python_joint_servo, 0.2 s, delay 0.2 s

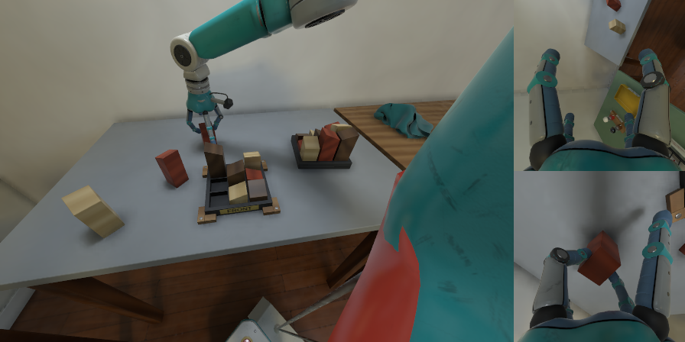R joints 66 35 -77 47 80 -65 -42, 604 -308 72, 11 -4 -99, 37 93 0, 36, tips 0 -24 123, 87 0 116, 0 25 122, -89 0 115. L joints -13 42 62 139 -73 94 -132, 264 404 393, 65 -55 -52, -75 -55 -36, 126, tips 0 73 123, 73 0 123, 0 -73 123, -73 0 123. Torso joints 513. Base. Head -46 43. Camera 134 -59 352, 51 -52 -68, -72 -70 0
right.servo_j([1.148, 0.617, -1.348, 0.819, 1.398, -1.132, -0.738])
right.gripper.move(0.036)
right.move_thumb(0.000, -0.024, 0.123)
right.move_index(0.087, 0.000, 0.116)
right.move_middle(0.000, 0.025, 0.122)
right.move_ring(-0.089, 0.000, 0.115)
left.servo_j([-0.226, 0.731, 1.080, 2.435, -1.278, 1.648, -2.307])
left.gripper.move(0.126)
left.move_thumb(0.000, 0.073, 0.123)
left.move_index(0.073, 0.000, 0.123)
left.move_middle(0.000, -0.073, 0.123)
left.move_ring(-0.073, 0.000, 0.123)
torso.move(0.513)
base.move(0.000, 0.000, 0.000)
head.move(-0.799, 0.749)

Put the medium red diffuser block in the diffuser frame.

right.servo_j([1.209, 0.839, -1.374, 1.243, 1.340, -1.136, -0.567])
right.gripper.move(0.021)
right.move_thumb(0.000, -0.005, 0.113)
right.move_index(0.086, 0.000, 0.117)
right.move_middle(0.000, -0.003, 0.107)
right.move_ring(-0.083, 0.000, 0.118)
left.servo_j([-0.226, 0.732, 1.082, 2.434, -1.276, 1.649, -2.307])
